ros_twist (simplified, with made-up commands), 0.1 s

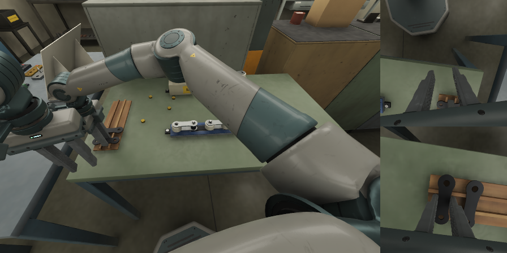R 597 176 26, -1 0 -100, 96 -29 -1, 24. L 406 179 166, 0 0 -100, 0 100 0, 38. Camera 129 -26 533, 61 -24 -75, -36 -93 0

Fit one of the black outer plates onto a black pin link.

right_twist: {linear: {x: 0.004, y: 0.000, z: 0.040}, angular: {x: 0.00, y: 0.00, z: 0.00}}
right_gripper: {position: 0.013}
left_twist: {linear: {x: 0.000, y: 0.000, z: 0.000}, angular: {x: 0.00, y: 0.00, z: 0.00}}
left_gripper: {position: 0.038}
